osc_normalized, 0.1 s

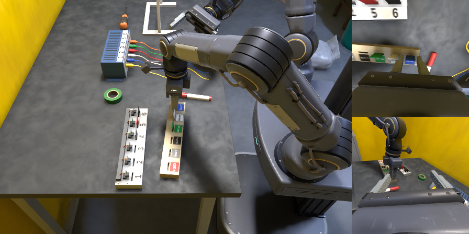R 441 -178 979, 55 82 -15, 81 -49 31, 110. L 459 1 846, 0 0 -100, 1 -100 0, 36. Camera 393 639 1517, 7 -65 -76, -99 -10 0

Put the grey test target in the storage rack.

[0.000, 0.000, 0.000, 0.000, 0.000, 0.000, -1.00, 0.004, 0.000, 0.045, 0.000, 0.000, 0.000, 0.35]
